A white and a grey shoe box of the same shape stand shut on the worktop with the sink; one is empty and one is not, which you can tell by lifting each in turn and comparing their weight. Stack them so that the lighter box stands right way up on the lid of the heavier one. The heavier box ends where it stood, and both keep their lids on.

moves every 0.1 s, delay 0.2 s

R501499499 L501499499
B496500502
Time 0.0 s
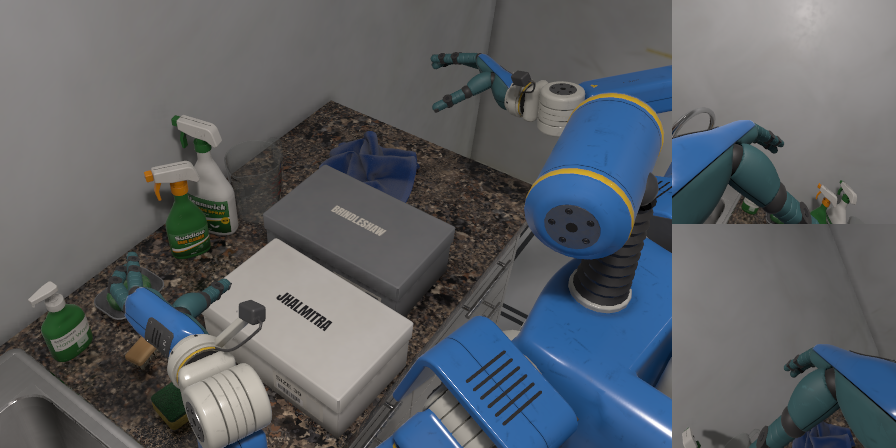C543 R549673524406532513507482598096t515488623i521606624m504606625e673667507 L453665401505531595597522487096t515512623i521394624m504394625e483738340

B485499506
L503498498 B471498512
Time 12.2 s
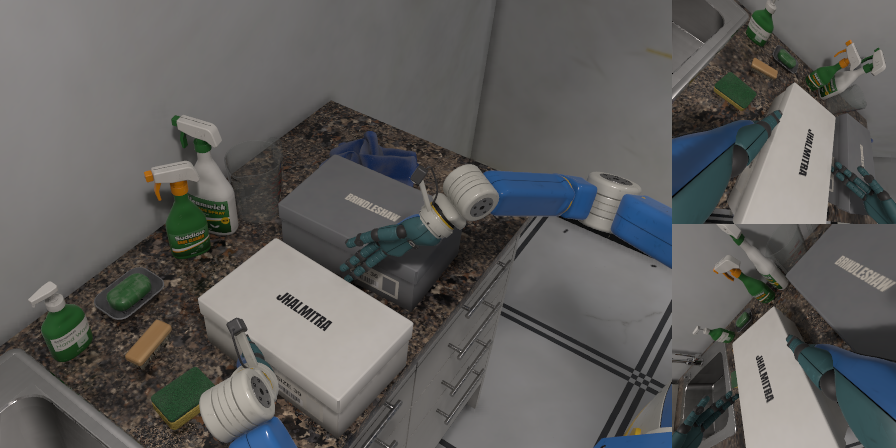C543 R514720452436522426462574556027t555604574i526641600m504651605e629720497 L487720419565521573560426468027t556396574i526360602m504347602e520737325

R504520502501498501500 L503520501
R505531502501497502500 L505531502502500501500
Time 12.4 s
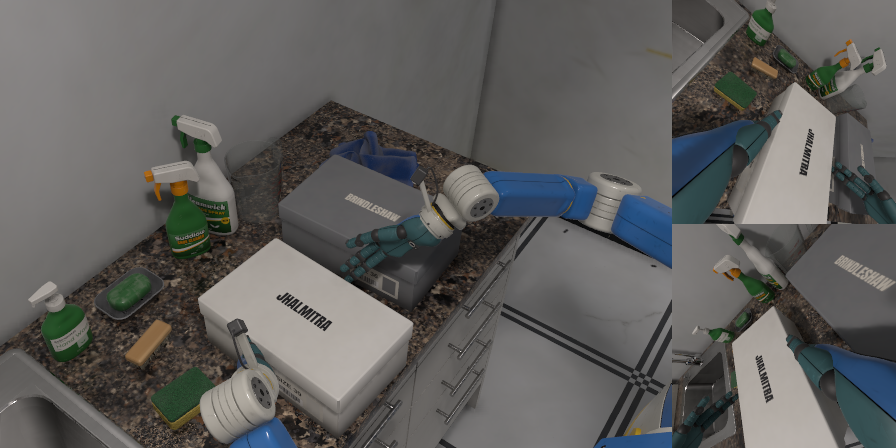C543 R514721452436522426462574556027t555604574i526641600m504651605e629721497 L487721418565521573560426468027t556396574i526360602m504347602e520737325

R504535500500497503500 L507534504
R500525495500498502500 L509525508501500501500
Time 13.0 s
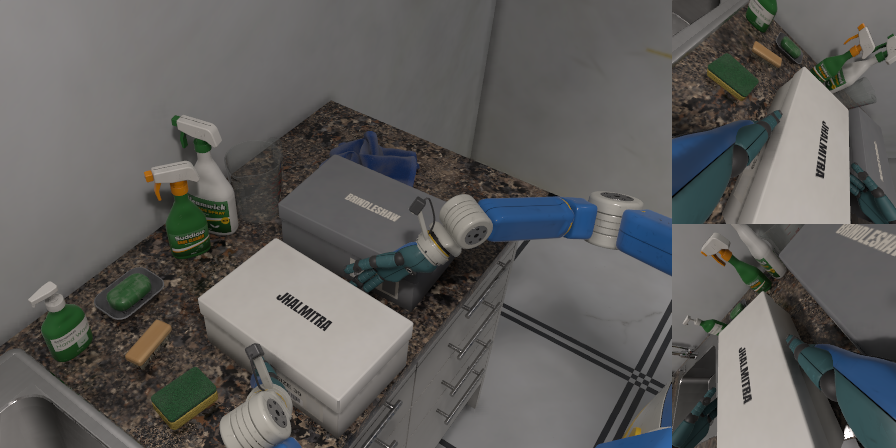C543 R514736450439521424457572554027t555604574i526641600m504651605e633729495 L491736422565521573561428466027t556396574i526360601m504347602e527746324

R495491493i501502498 L507492507i501498497
R496482494499498501500i502501498m501501498 L505483506i502499498m501501502
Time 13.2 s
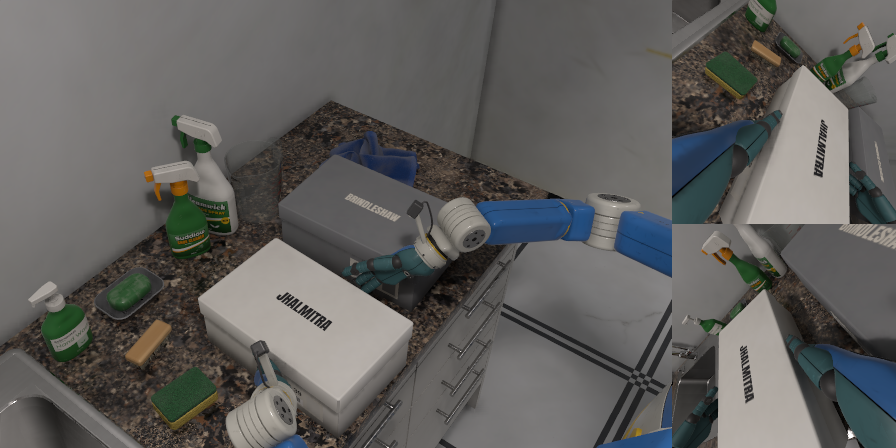C543 R513736449438522425458572556030t555604574i526643598m503653603e631730494 L492736423563522574562429468029t556396574i525357597m504347601e527747324

R498474495m502501498 L505475504i503499499m501501502
R501471495i503500499m503500499e493486503 L505471502i503501500
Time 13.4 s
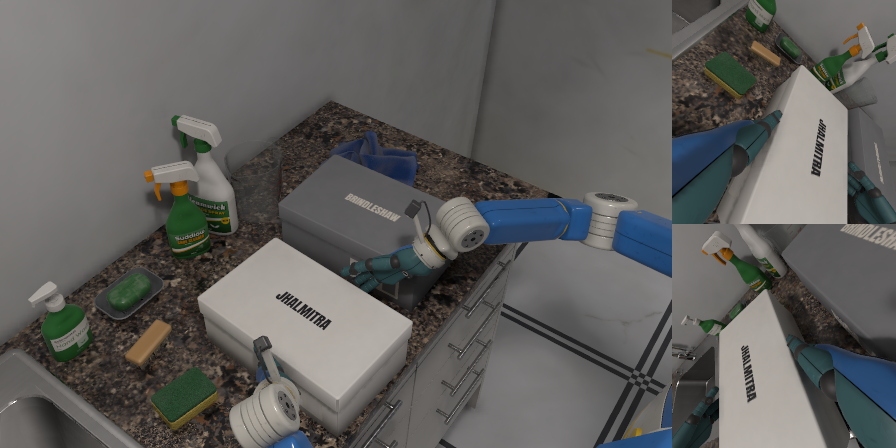C543 R512735449438523425459572556031t555604574i525645596m503654601e630729494 L492735424563522574562428469030t556396574i525355596m503345600e527746324

R502475494i503499500m503500499 L506475501i503501500m502502503
R501484495m503499499 L505485501i503501500m502503504
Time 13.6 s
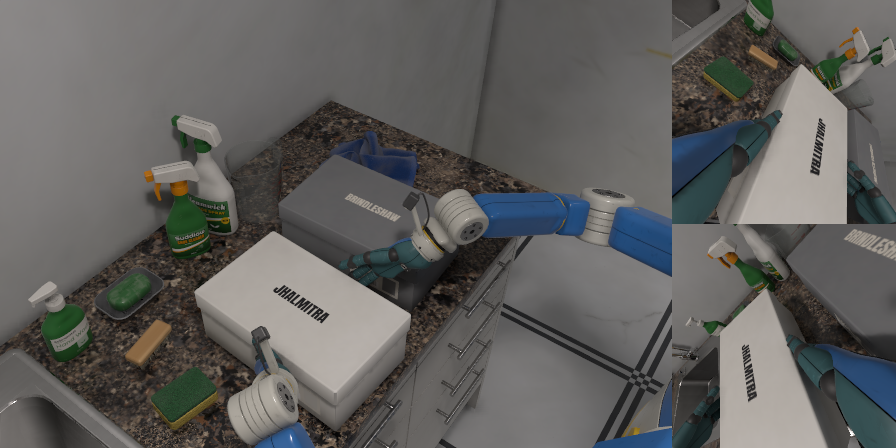C543 R512729448438523425459572556031t555604574i526645595m503655601e628725495 L492728425563522574562428469033t556396574i525353593m504344598e524743326

Ri503499499m502500499 Li503503502m502504506
R500496497i503499499m502499499
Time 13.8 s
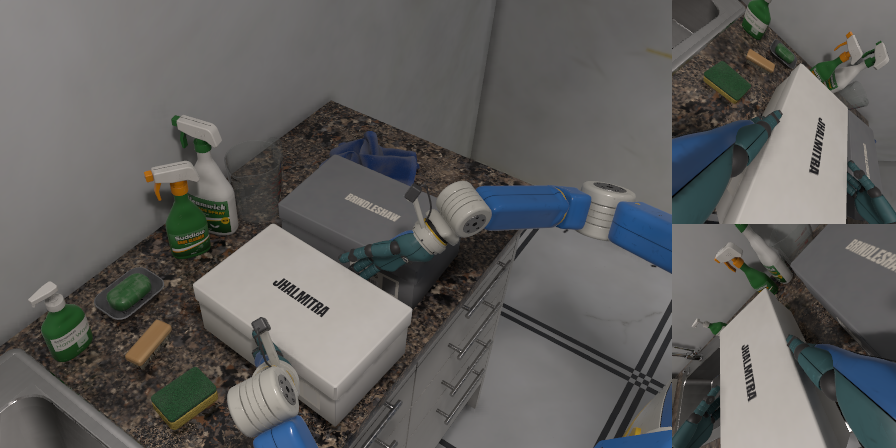C543 R512726448438523425459572556031t555604574i526645596m504655601e628724495 L492726424563522574562428469033t556396574i526353592m504343597e524742326

Ri502499499m502500498 L504496502i502504504
Ri502500498m502500498 Li502505505m502505507
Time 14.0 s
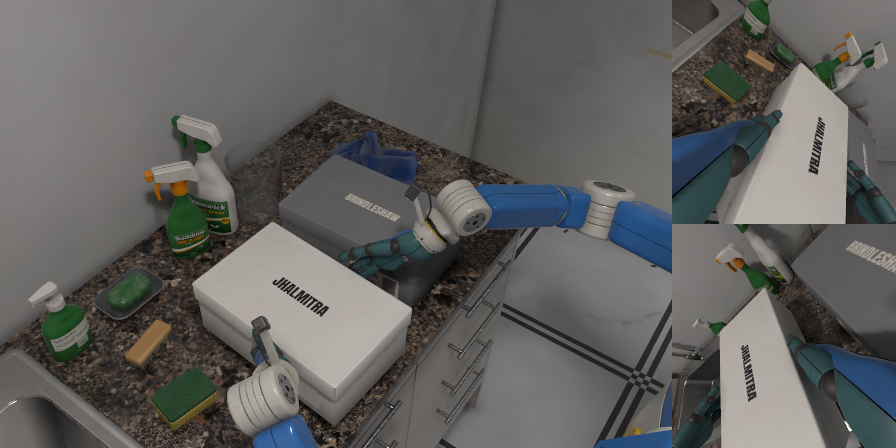C543 R512726448438523425459572556031t555604574i527645596m504655601e627724495 L492726424563522574562428469033t556396574i527353591m504342597e523742326

Ri502501497m501501496 Li502505506
Ri502501497m501501496 Li502505506m502506507
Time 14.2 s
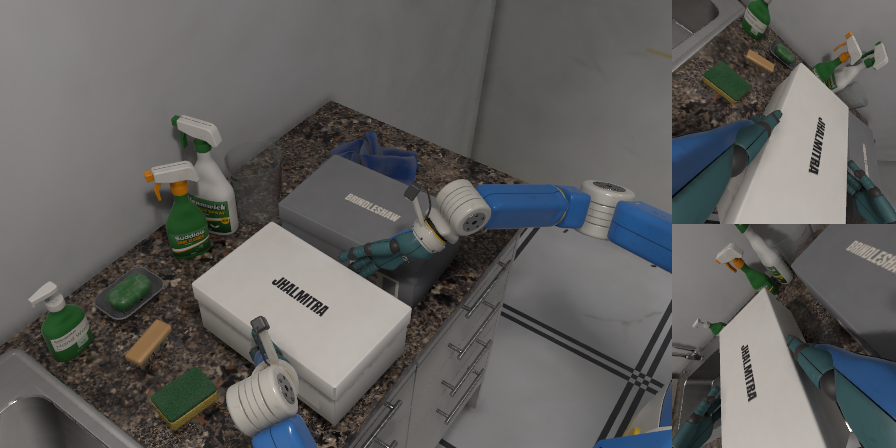C543 R512726448438523425459572556031t555604574i527645596m505655600e627724495 L492726424563522574562428469032t556396574i527354591m504343598e523742326

Ri502501496m501501495 Li501505506m502506507
Rt503499500i502497500m501497501 Li501504505m502506506
